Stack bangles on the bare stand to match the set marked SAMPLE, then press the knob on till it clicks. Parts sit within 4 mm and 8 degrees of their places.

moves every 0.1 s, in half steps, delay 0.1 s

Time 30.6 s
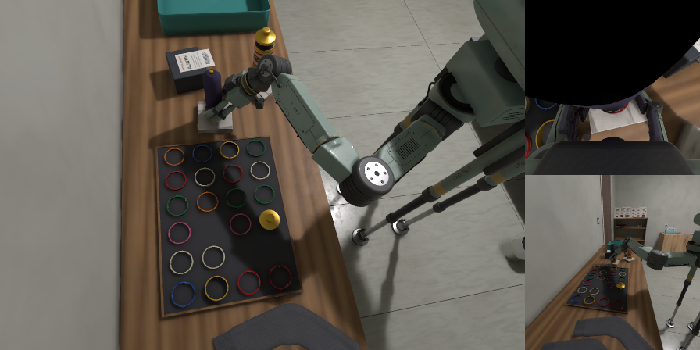C565 R480689395434575506515505599068e572649318

R559486478
R560486463e545498458
R543490431499492498500e552502454
R522496402499484498500
R505502389499476498500
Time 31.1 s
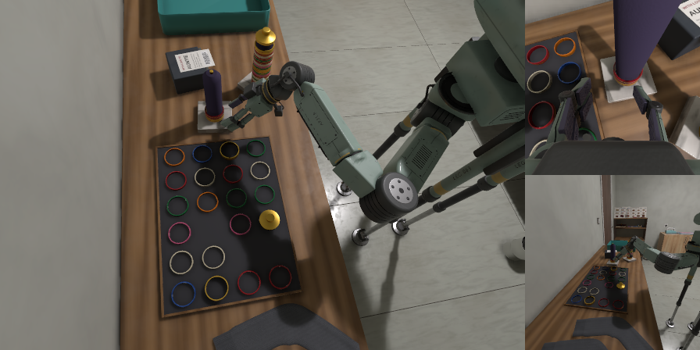C565 R494686383434575503511506599068e582647307

R499504385499470498500
R497504386499468498500
R497502386496468498500e535502477
R496502385496468498500
R497504386497468499500
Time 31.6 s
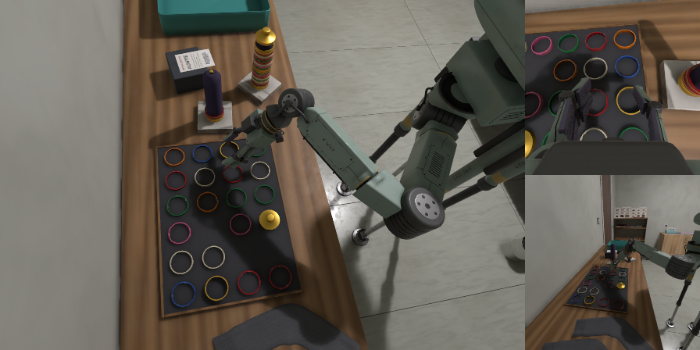C565 R493687352437576484484507598068e595647299

R498502388497470499500
R497502386497468499500
R496502389497468499500
R497502391498470497500e511500496
R496502389498470497500e505506497
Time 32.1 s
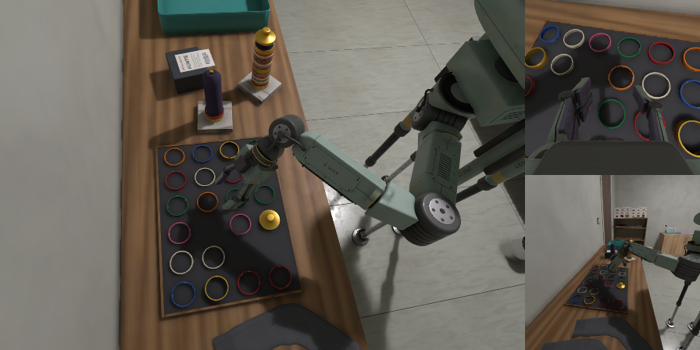C565 R492687321445576465456509589068e602646295

R496502389497470499500
R498502395497476499500
R497504407499484498500
R498502432500492500500
R499500459
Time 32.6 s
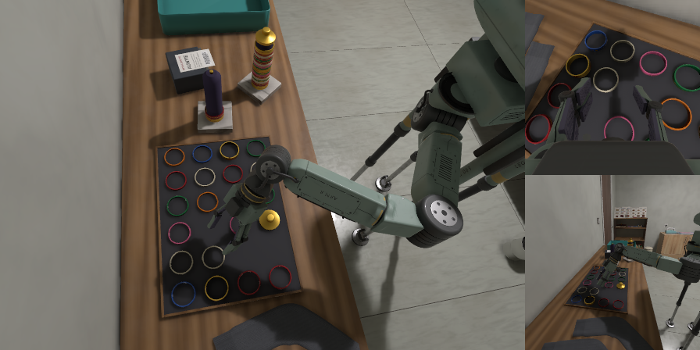C565 R490688293456577454438511578068e604647294

R501500481498500501500
R500500488
hold
hold
hold
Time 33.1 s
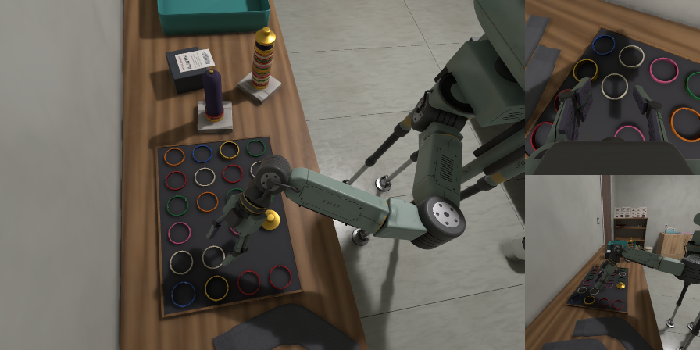C565 R490688288455576453438511577068e605647294

hold
R489508493
R479518484
R475532480
R477538481
R486534487
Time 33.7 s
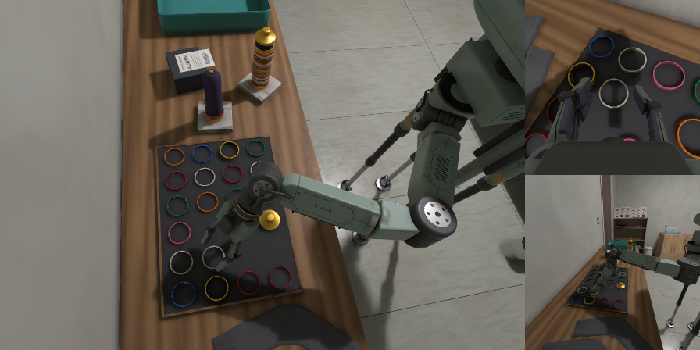C565 R486693285456577453438511577068e602649295

R495526496
R500516500
R500510500
hold
hold
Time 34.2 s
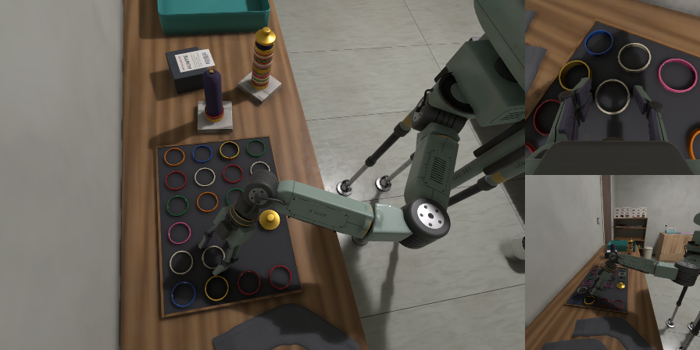C565 R485699284455576453438511577068e601653295

R500500500500498500488
Re500506500
R501500502500500500500
hold
R498502501
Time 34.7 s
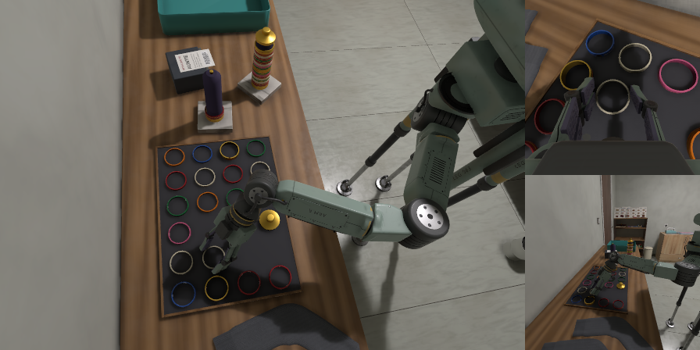C565 R485698284456576453437511577058e601653295

hold
hold
R498482501
R500460507
R498436529500502500500
R498426552500506500500
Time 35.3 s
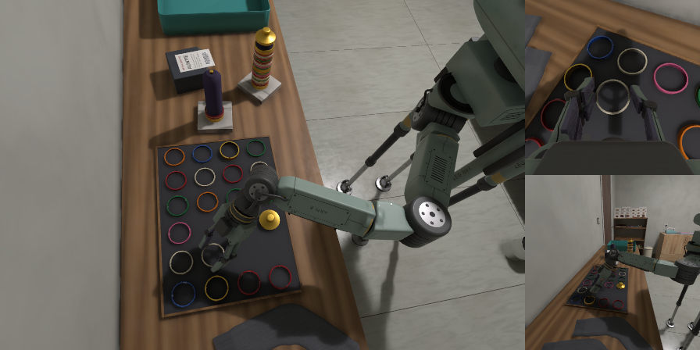C565 R485692286456576453437511577058e600651295

R495432572501512502500
R495440584501518502500e493474508
R494446589501522502500e495478507
R493452592501524502500e493480508
R494456594500524500500e490482510
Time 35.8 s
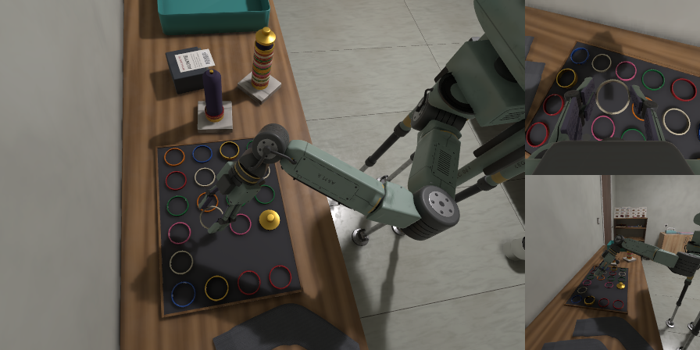C565 R484675307448576461450510586058e599642298

R494458594502526499500e488482511
R495456595503526501500e486482512
R496454593503526501500e483484514
R493454596503526501500e478486517
R492456595503526501500
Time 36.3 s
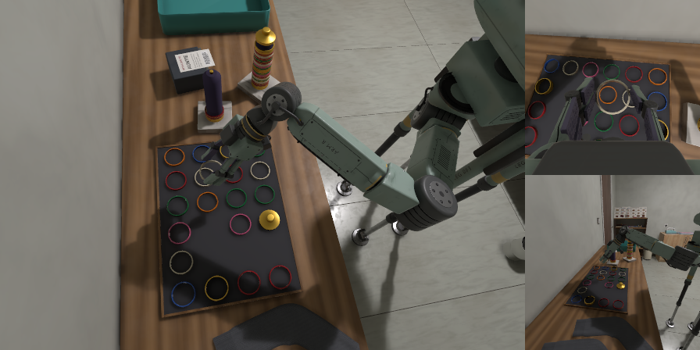C565 R483663334440576476472508596058e595637301

R494456594501526502500
R496454593501524502500
R495454595503524501500
R493456596503526501500
R494458594503526501500
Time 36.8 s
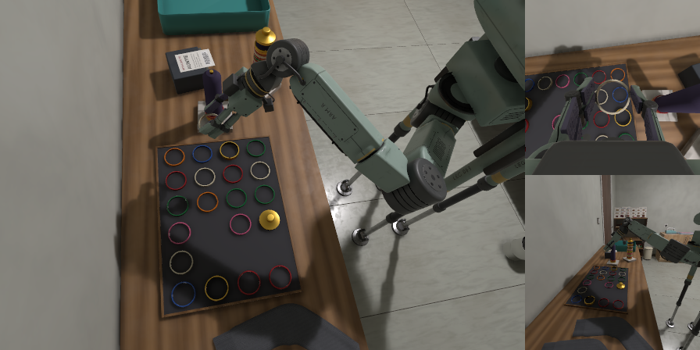C565 R482650360435576492495507600058e588631308

R493456596503526501500
R495460595503520501500e461488541
R494466598501516502500
R493482587500510500500e460494546
R494494575e456512544
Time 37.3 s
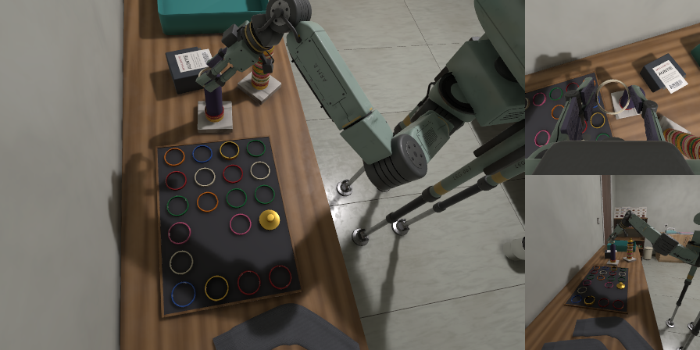C565 R480640386434575506515505599058e578627319

R497506550e468520528
R498514524
R500514507
R501510502
hold
